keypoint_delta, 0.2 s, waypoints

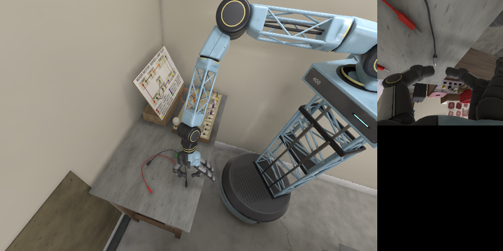R 55 868 335, 7 93 -36, 100 -7 -1, 23, tips 0 -24 158, 30 125 157, 0 22 160, -30 125 157. Base. Camera 1732, 5 79 61, 100 -6 0

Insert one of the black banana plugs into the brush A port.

R492516488493492482502492482t500500500i500500500m500500500r500500500 B499500500
